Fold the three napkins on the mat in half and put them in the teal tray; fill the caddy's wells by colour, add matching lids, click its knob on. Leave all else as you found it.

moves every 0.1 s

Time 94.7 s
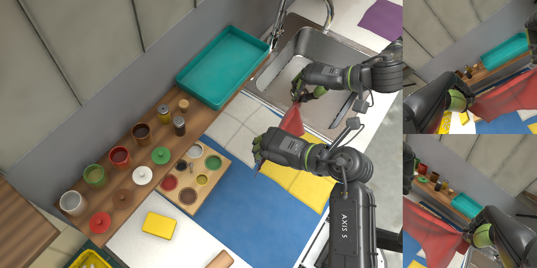C561 R566672375470595507419471551000t516536625i523547625m504547625r487547622l472549610e648668407 L541672335481595524581529449000t514459624i519448626m503449625r487453621l472451609e567653234

R507530463498498497500e493498493 L510531461498498497500
R506532464498497496500e488507490 L509532462497498497500
R506534465498497496500t501520493i496491496m500495497e486514489 L509533464497498497500
R506535467498498497500t500514495i497494497m500497498e485516487 L509534466498498496500
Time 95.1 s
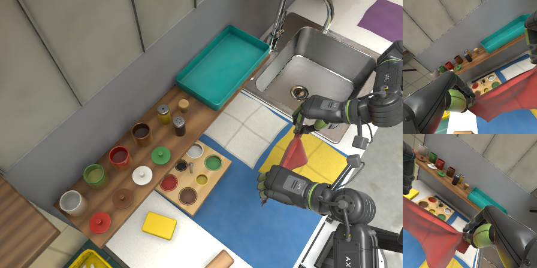C561 R569688356476597503416477549000t516536625i523547625m504547626r487547622l472549610e644670403 L546688315485597520584523451000t514459624i519448626m503449625r487453621l472451609e572665218

R505534469498498497500t500512497i497494498e486516487 L508533468498498496500
R505533471498498497500 L507533470497498497500
R505530474498499497500 L507531473497499497500
R505528476498500496500t501511496 L506529476498500496500
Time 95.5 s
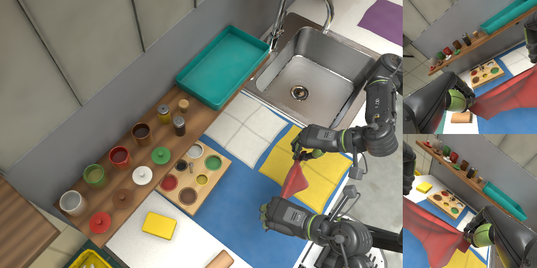C561 R571703343480598500414483547000t515537625i521549625m503547626r487547622l472549610e638677397 L549703302490598517586517453000t514459624i519448626m503449625r487453621l472451609e579677207

R506527479498500496500 L506527479498500496500
R506526481497500496500e493506490 L506526481498500496500
R506525484497500496500e494503491 L506524484497500496500
R505524486498500496500t501512496 L505524485497500496500
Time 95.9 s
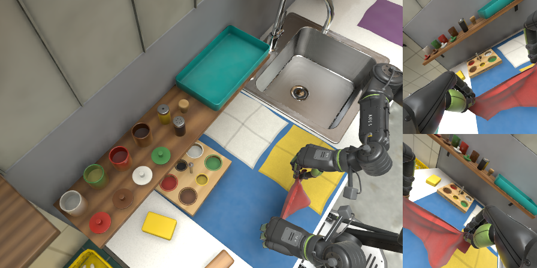C561 R573715334486599496413490548000t515536625i521549625m504547625r487547622l472549610e634681393 L551715293496599514587510452000t514459624i519448626m503449625r487453621l472451609e587684200

R504524487498499497500 L503524488498500497500
R501523491498500497500 L501523491498500497500
R495522497498500497500 L496521496498500497500
R489520503498500497500 L489520502498500497500
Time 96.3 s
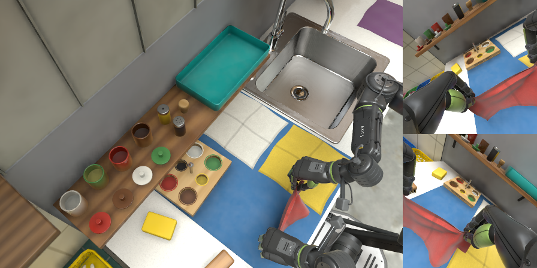C561 R573725329491599494412495548000t515536625i521549625m504547625r487547622l472549610e633687390 L551725289501599511588505452000t514459624i519448626m503449625r487453621l472451609e591687197

R484520509 L483519509
R480519513499500498500t502513496i499492497 L479519513499500498500
R479518514t502515495i499491496m501496498 L479518514
R479518513t502517494i499489496m501495498 L479517513
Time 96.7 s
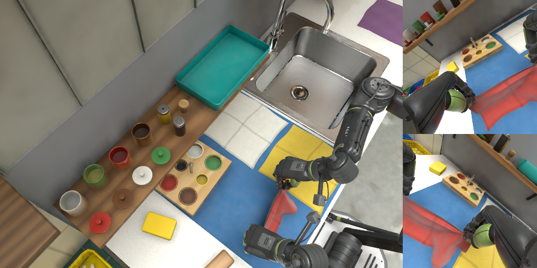C561 R564736334495600492412500548000t515536625i521549625m504547625r487547622l472549610e633692389 L542735293505599509588500452000t514459624i519448626m503449625r487453621l472451609e583682203

R480519512500500500500t502519493i499488495m501495497 L480518512500499500500
R481519512t503521492m501494497 L481520511
R481520512t503522492i499487495e498507494 L481520512
R480521512e498508493 L480521512e482493519
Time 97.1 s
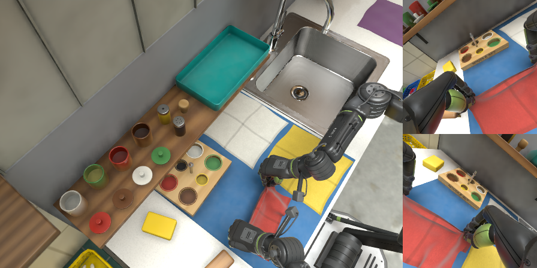C561 R554745340496600492412500548000t515536625i522548625m505547626r487547622l472549610e632696387 L532745299506599509588499452000t514459624i519448626m503449625r487453621l472451609e575680211

R481520511e498510491 L481520511500500501500
R484517510e497509490 L484516510
R489512507e499506493 L489512507
R494507504e498503494 L493507504
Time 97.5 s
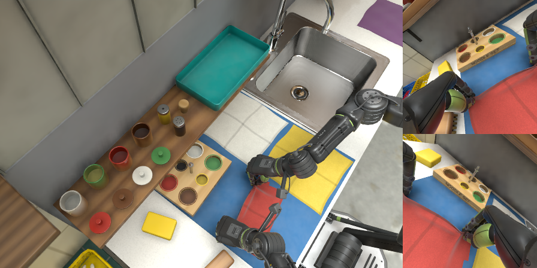C561 R546753344496600491412500548000t516536625i525546624m505547626r487547622l472549610e632699384 L525753303506599509588499452000t514459624i519448626m503449625r487453621l472451609e569678219

R498503502500500501500t501520493i495492497e499501497 L498502502
R501500501t500514496i495495498m500496498 L501500501
Rt500511496
Rm500497498
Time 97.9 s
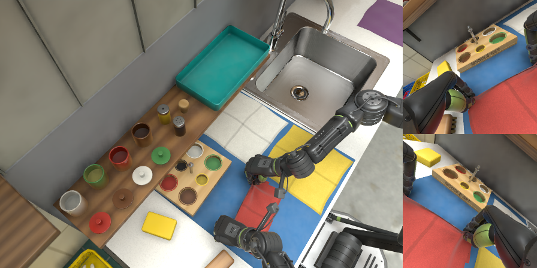C561 R546754344495600491412500548000t515536625i521549625m505547626r487547622l472549610e631699383 L524754303505599509588500452000t514459624i519448626m503449625r487453621l472451609e568678220

hold
hold
R501499501 L501498500
R500499501 L500498501
hold
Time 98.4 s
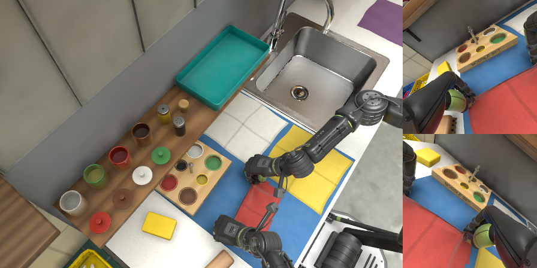C561 R545754345495600492412500548000t514536625i521548625m505547625r487547622l472549610e631699383 L523754304505599509588500452000t514459624i519448626m503449625r487453621l472451609e568678220

R501499501
hold
hold
R501499501498500497500
R501499501497500494500
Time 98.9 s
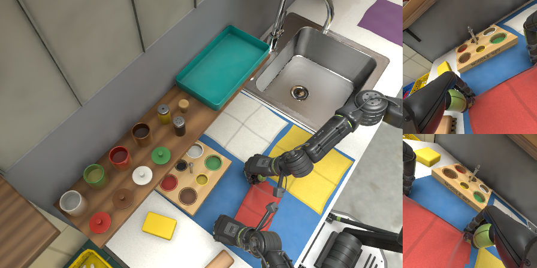C561 R545754345496600491412501548000t514536625i521548625m505547625r487547622l472549610e631699383 L523754304505599509588500452000t514459624i519448626m503449625r487453621l472451609e568678220

R500500501496500492500
R499500502494500490500
R499500502494500490500
R500499501496500493500t502512497
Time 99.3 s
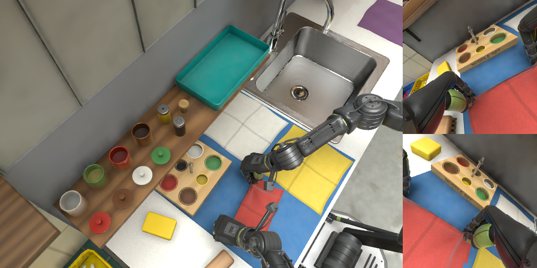C561 R545755345509598483414516547000t514536625i521548625m505547625r487547622l472549610e629699378 L523754304505599509588500452000t514459624i519448626m503449625r487453621l472451609e568678220

R501499501t501509498i500497499m500500499r500502500l500502500
R501499501500500499500t501504499i500504500m499506500r500508500l500507500
R500499501t501499500i501512502m499511500r500514501l500510500 L502498501
R500498501t501500500i500511501m500509500r500509500l499508500
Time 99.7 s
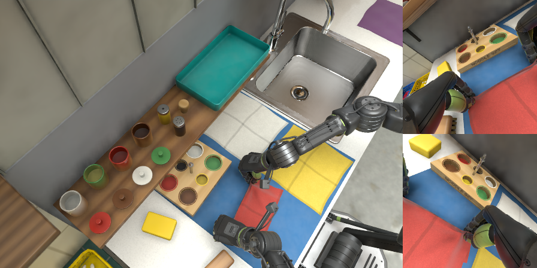C561 R544755345515597481415522547001t514537625i521551626m504553625r487555622l472555610e628698377 L523754304505599509588500452000t514459624i519448626m503449625r487453621l472451609e568678220

R500498501t501494500i500513500m500509500r500508500l500505499
R500498501t500497500i500505498m500503500r500502499l500505500
R500498501t500494500i500506499m500506500r500506500l500508500
R500498501l500507500
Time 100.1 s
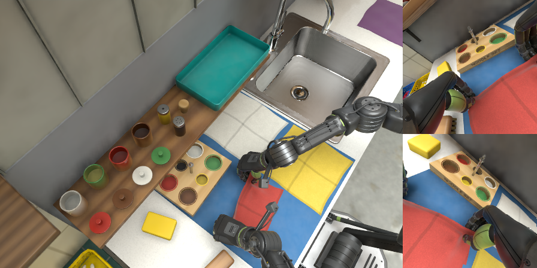C561 R543755346514597481415522547015t515532625i521562625m504562625r487562621l472563609e628698376 L523754304505599509588500452000t514459624i519448626m503449625r487453621l472451609e568678220

R500498501t500494500i500505500m500506500r500506500l500507500
R500498501t500495500i500504500m500504500r500504500
R500498501t500495500i500505500m500505500r500505500l500505500
R500498501t500496500i500504500m500504500r500504500l500504500
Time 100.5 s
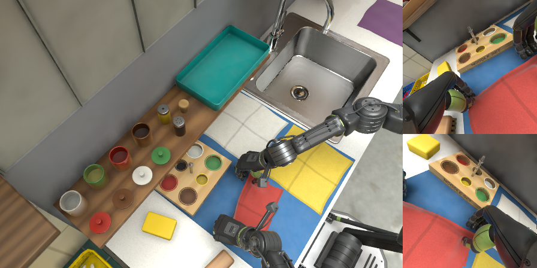C561 R542754346514597481414522547027t515526625i521568625m504568625r487569622l472570609e628698375 L523754304505599509588500452000t514459624i519448626m503449625r487453621l472451609e568678220

R500498501t500495500i500504500m500504500r500504500l501505500
Rt500495500i500504500m500504500r500504500l501504500
R501498501t500495500i500505500m500504500r500504500l500504500
Ri500503500m500503500
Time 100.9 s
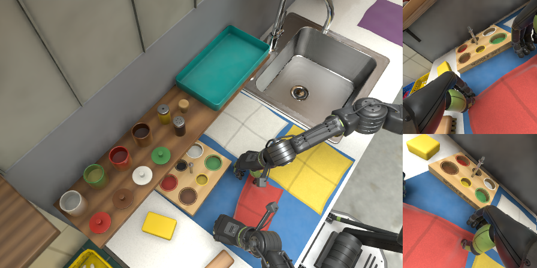C561 R542754346514597481414522547038t515520625i521573625m504574625r487574622l473576609e628698375 L523754304505599509588500452000t514459624i519448626m503449625r487453621l472451609e568678220

hold
R502498500
hold
R502497500
hold
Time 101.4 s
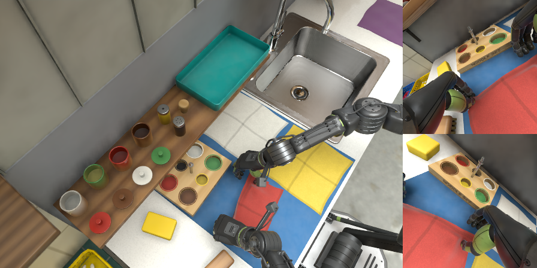C561 R542754346514597481414522547041t515519625i521575625m504575625r487575622l472577609e628697375 L523754304505599509588500452000t514459624i519448626m503449625r487453621l472451609e568678220

hold
hold
R502499501501500503500
R503498500503500505500t500501500
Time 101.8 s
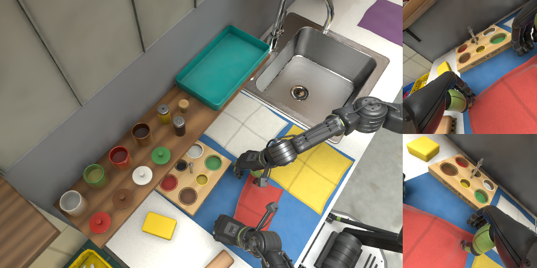C561 R542754347512598483414519547041t515519625i521575625m504575625r487575622l472577609e628697376 L523754304505599509588500452000t514459624i519448626m503449625r487453621l472451609e568678220

R504497499505500509500
R504497499506500512500i500499500m500499500r500499500l500499500
R505497499507500514500e506500514
R506497498508500515500e506501512
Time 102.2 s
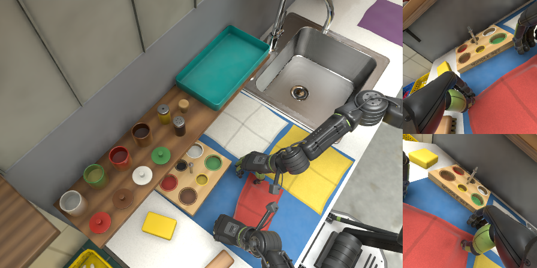C561 R542753346493599493412497548040t515519625i521574625m504574625r487575622l472577609e631698382 L523754304505599509588500452000t514459624i519448626m503449625r487453621l472451609e568678220

R506497498508499514500e506509508
R505498498507499513500e505514504
R503498500505500510500e504512502
R503498499503500506500
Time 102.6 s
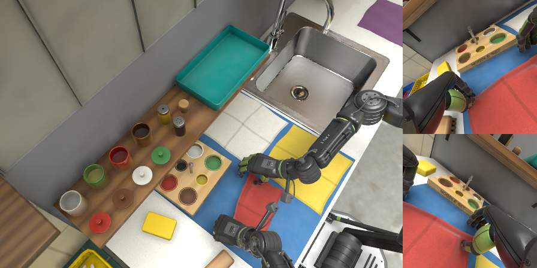C561 R543752346476597502414478546040t515519625i521574625m504574625r487575622l472576609e633702385 L523754304505599509588500452000t514459624i519448626m503449625r487453621l472451609e568678220

R502500500501500503500
R501502501
R502505500
R502506500e501509496
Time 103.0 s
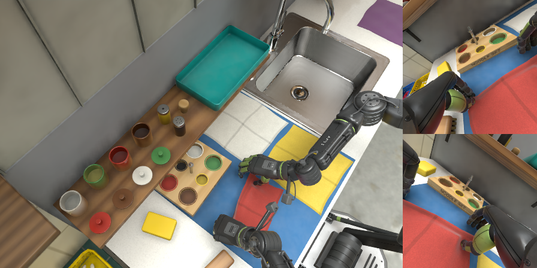C561 R543753346475597502415476546040t515519625i521574625m504574625r487575622l472576609e634704386 L523754304505599509588500452000t514459624i519448626m503449625r487453621l472451609e568678220

R501505500e502512495
R501503500e501509496 Le499503500
R502503500t501501500e501507497
R503503500e500504498
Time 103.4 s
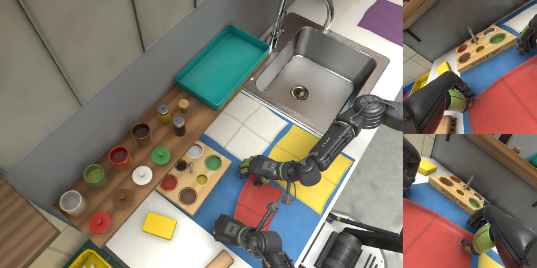C561 R543754346475597502414477546038t514521624i521574625m504574625r487575622l472576609e635708385 L523754304505599509588500452000t514459624i519448626m503449625r487453621l472451609e568679220

R503503499
R505502498t501499500
R507502496
R508501495t501497500
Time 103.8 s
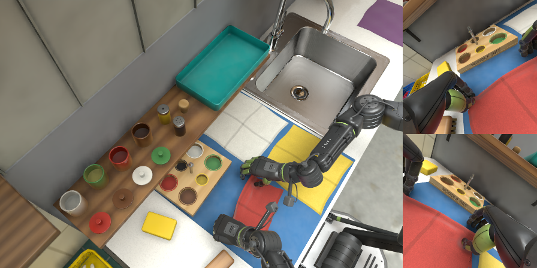C561 R545755345475597502415477546036t515524624i521574625m504574625r487575622l472576609e635708385 L523754304505599509588500452000t514459624i519448626m503449625r487453621l472451609e568679220

R509501494t501495501
R509501494t501494501
R510501493
R510501493t500493501
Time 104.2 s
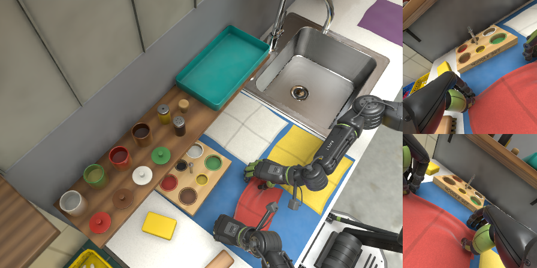C561 R548755342474597502415476546036t516523624i521574625m504574625r487575622l472576609e635709385 L523754304505599509588500452000t514459624i519448626m503449625r487453621l472451609e568679220

R510501492t500492501
R510501493
R510501493t499491501
R510501493
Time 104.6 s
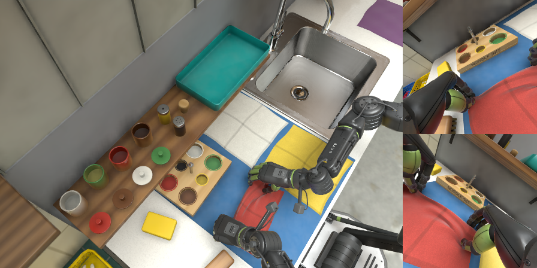C561 R551755340474597502415476546037t516522624i521574625m504574625r487575622l472576609e636710385 L523754304505599509588500452000t514459624i519448626m503449625r487453621l472451609e568679220

R509501493t499491501
R508502494
R507502495e499499498
R507502495
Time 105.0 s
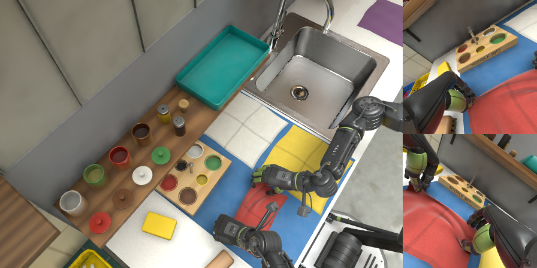C561 R554755337474597502415476546039t515520624i521574625m504574625r487575622l472576609e636710385 L523754304505599509588500452000t514459624i519448626m503449625r487453621l472451609e568679220

R506502496
R505502497
Rt500492501
hold
Rt500491501
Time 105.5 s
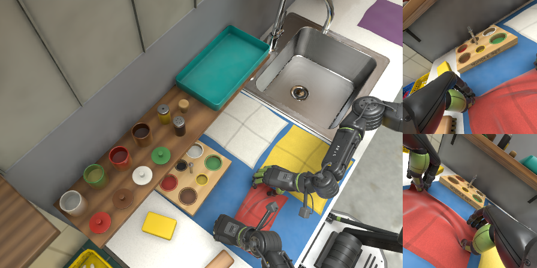C561 R554755337474597502415476546038t515521624i521574625m504574625r487575622l472576609e636710385 L523754304505599509588500452000t514459624i519448626m503449625r487453621l472451609e568679220

hold
hold
R502502499499500498500t500490501
R502503499497500495500
R501503500496500493500
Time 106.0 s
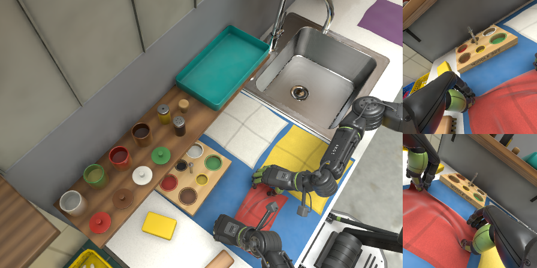C561 R554755337479598500414481547038t515521625i521574625m504574625r487575622l472576609e636710385 L523754304505599509588500452000t514459624i519448626m503449625r487453621l472451609e568679220

R501504500496500492500
R501504500496500492500t500491500
R501504500497500494500
R501503500498500497500
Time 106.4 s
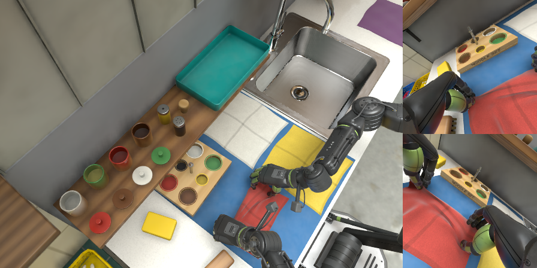C561 R554756337488599495413492548040t515519624i521573625m504574625r487575622l472576609e635709384 L523754304505599509588500452000t514459624i519448626m503449625r487453621l472451609e568679220

hold
R503502499
Rt501502500i500498500m500499500r500494500l500494500
Rt501511498i500494499m500497499
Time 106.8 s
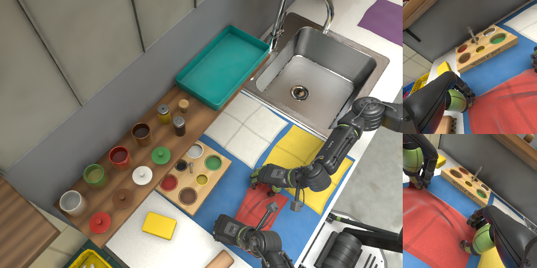C561 R554756337489599494413493548039t515520624i521573625m504574625r487571622l472573609e635709384 L523754304505599509588500452000t514459624i519448626m503449625r487453621l472451609e568679220

Rt502519496i500490498m500495499
Rt502520496i500490498m500494499r500497500l500498500
Rt501515496i500493498m500495499r500497500l500497500
Rt500508498i500494499m500494499r500496500l500495500
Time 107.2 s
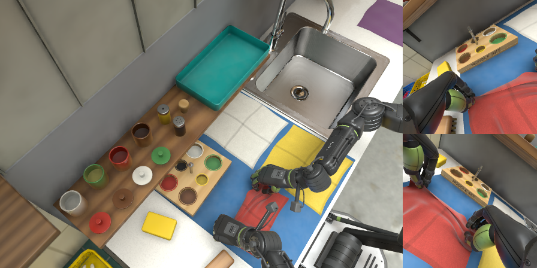C561 R554756337489599494413493548009t517540620i521561623m504567624r487567622l472569609e635709384 L523754304505599509588500452000t514459624i519448626m503449625r487453621l472451609e568678220

Rt500505499i500495499m500495499r500495500l501495500
Rm500495500l501496500
Rt500503500i500497500m500496500r500496500l500497500
Rt500503499i500496500m500496500r500496500l500497500
